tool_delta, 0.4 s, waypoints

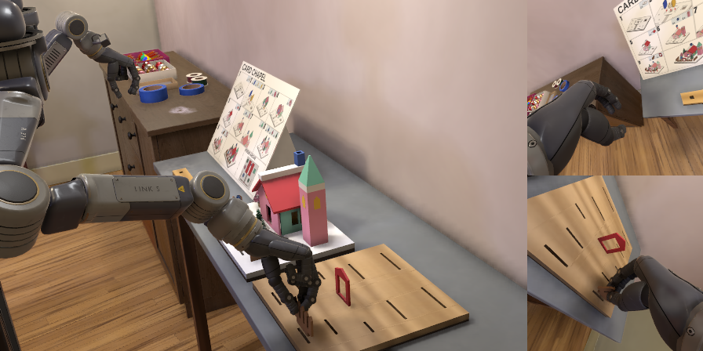R 1 585 838, 16 89 -43, 93 1 36, 0, tips 15 41 125, 24 54 125, 7 55 125, -10 40 59, -21 40 54. L -433 411 1685, 0 100 1, -70 0 -72, 28, tips 15 -25 124, 24 -68 125, 6 -68 125, -10 -40 66, -21 -39 59. Base. Camera 635, -4 39 92, 100 9 0

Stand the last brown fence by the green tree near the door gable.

R497500494499499500500t502514494i498493497m499492496r500501499l500500499 L499499501500501501499t500499500i500501500m500501500r500500500l500500500 B500500500
